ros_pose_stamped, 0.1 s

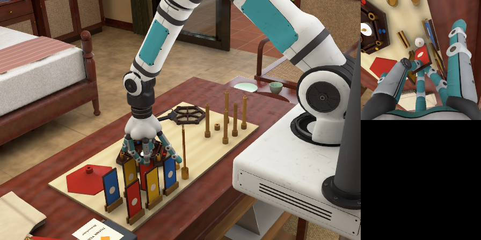R 538 69 142, -1 2 -100, -23 97 2, 3, tips 0 -8 146, 95 -30 143, 6 8 148, -6 8 147, -90 -29 145. Base. Camera -240 844 875, 56 -68 -49, -78 -62 -4
pose: {position: {x: 0.5376, y: 0.0692, z: 0.1416}, orientation: {x: 0.116, y: -0.993, z: -0.010, w: 0.003}}
gripper: {position: 0.0025}
thumb: {thumb_x: 0.0000, thumb_y: -0.0082, thumb_z: 0.1460}
index: {index_x: 0.0947, index_y: -0.0304, index_z: 0.1434}
middle: {middle_x: 0.0062, middle_y: 0.0076, middle_z: 0.1479}
ring: {ring_x: -0.0058, ring_y: 0.0080, ring_z: 0.1471}
little: {little_x: -0.0904, little_y: -0.0291, little_z: 0.1450}
base: {forward: 0.0000, left: 0.0000, turn_left: 0.000}

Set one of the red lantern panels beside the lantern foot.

pose: {position: {x: 0.5425, y: 0.0480, z: 0.1422}, orientation: {x: 0.147, y: -0.989, z: -0.010, w: 0.003}}
gripper: {position: 0.0000}
thumb: {thumb_x: 0.0000, thumb_y: 0.0030, thumb_z: 0.1394}
index: {index_x: 0.0995, index_y: -0.0319, index_z: 0.1399}
middle: {middle_x: -0.0021, middle_y: -0.0027, middle_z: 0.1406}
ring: {ring_x: 0.0029, ring_y: -0.0015, ring_z: 0.1400}
little: {little_x: -0.0904, little_y: -0.0290, little_z: 0.1451}
